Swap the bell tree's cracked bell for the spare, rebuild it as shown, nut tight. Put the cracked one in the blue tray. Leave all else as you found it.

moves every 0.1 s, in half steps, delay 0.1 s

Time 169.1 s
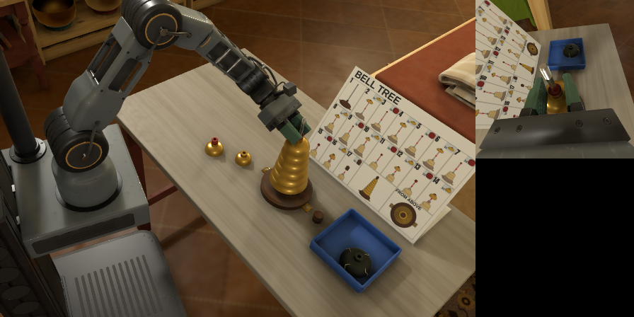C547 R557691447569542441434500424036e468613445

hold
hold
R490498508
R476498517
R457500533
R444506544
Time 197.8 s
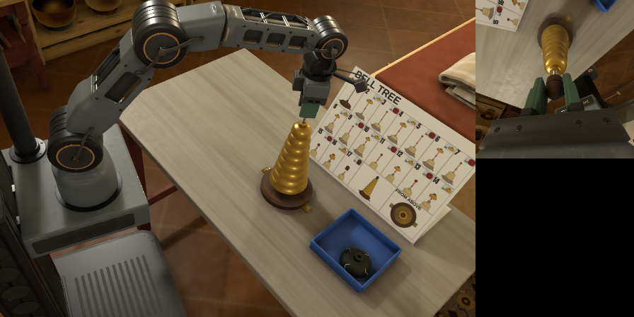C547 R556670448500600500495500400028e474613430

R501512497
R500512500
R500512500
R500510500
R500500500
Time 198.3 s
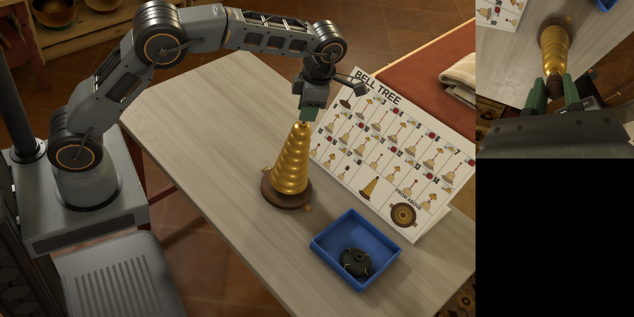C547 R556673447500600500495500400028e474614430

hold
hold
hold
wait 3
R500502500
R500504500
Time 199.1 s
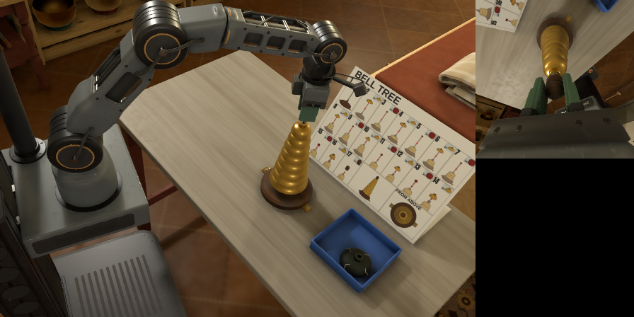C547 R556673447500600500495500400028e474614430

R502508499
R502508499
R499508498
R499508498
R500508500
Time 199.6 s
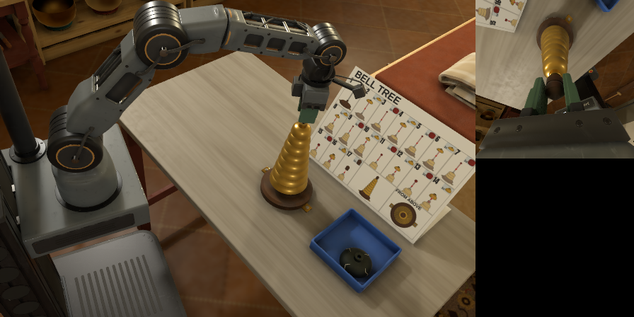C547 R556675448500600500495500400028e474614430

R501508497
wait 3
R502508499
hold
R503508497
R501508496
hold
R499508498
hold
R499508498500500500500
R500508500
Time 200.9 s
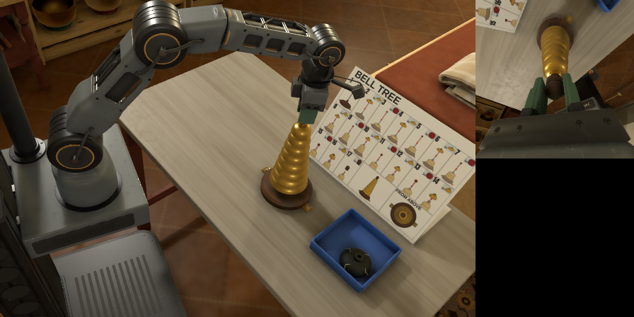C547 R556675448500600500495500400028e474614430

hold
R501508502
R503508501
R504508501
hold
R506508498
hold
R505508496
R507508495
hold
R504508494
R502508493
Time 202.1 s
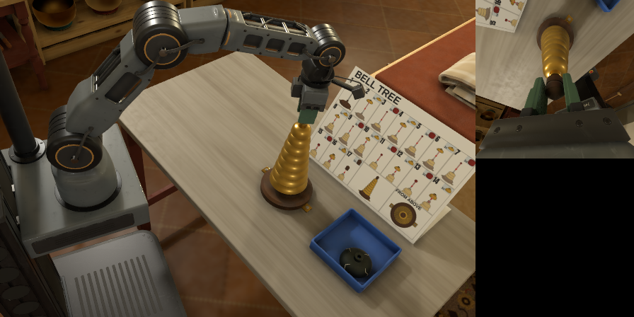C547 R556675448500600500495500400028e474614430

R500508494
R499508496
R497508497
R497508499
R498508501498502501500
R498508501
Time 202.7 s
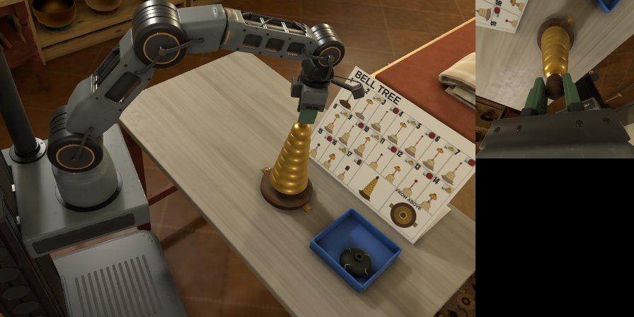C547 R556675448501600500494500400028e474613430

hold
R496508499
R494508502
hold
R493508505
R493506509
hold
